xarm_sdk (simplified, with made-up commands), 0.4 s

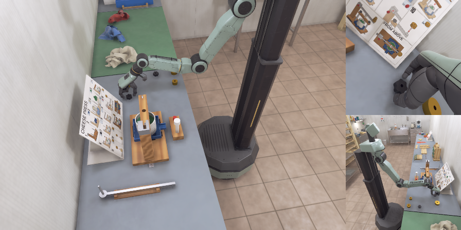R 728 86 879, 0 0 -100, 97 26 0, 31, tips 20 22 148, 20 90 150, 8 52 90, -13 48 80. Base. Camera 436 1217 1969, 1 -66 -75, -100 2 -3
arm.set_servo_cartesian([728.4, 85.7, 879.4, -179.9, 0.1, 105.0])
arm.set_gripper_position(225)
arm.move_thumb(19.5, 21.6, 148.5)
arm.move_index(19.7, 90.3, 150.0)
arm.move_middle(8.0, 52.1, 89.6)
arm.move_ring(-13.4, 48.2, 79.6)
base.move(0.0, 0.0, 0.0)

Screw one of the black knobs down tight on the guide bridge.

arm.set_servo_cartesian([728.4, 85.6, 872.2, -179.9, 0.1, 105.0])
arm.set_gripper_position(224)
arm.move_thumb(19.7, 21.2, 148.6)
arm.move_index(19.6, 90.4, 150.0)
arm.move_middle(8.0, 52.2, 88.9)
arm.move_ring(-13.4, 48.2, 79.3)
